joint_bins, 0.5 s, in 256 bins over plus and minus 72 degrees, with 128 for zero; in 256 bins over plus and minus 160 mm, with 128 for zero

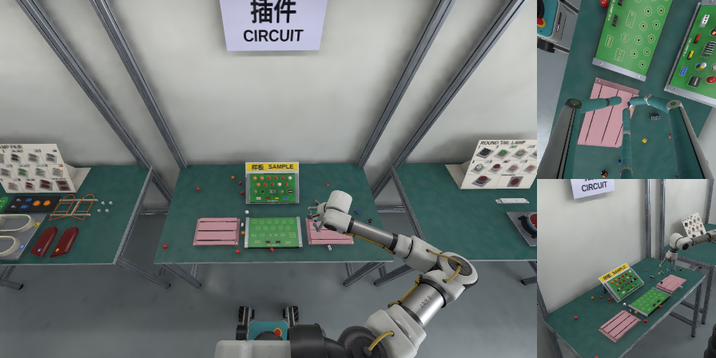R joints 75 63 -85 126 70 -75 75, 535 -229 896, 21 12 -97, 96 -19 19, 17, tips 0 -17 198, 12 7 197, -12 7 197. Torso joints 366. Base. Camera 75 -9 1882, 58 1 -81, 0 -100 0

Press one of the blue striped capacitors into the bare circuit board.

115 151 129 117 126 166 115 44 128 128 128 128 128 128 128 128 128 128 128 128 128
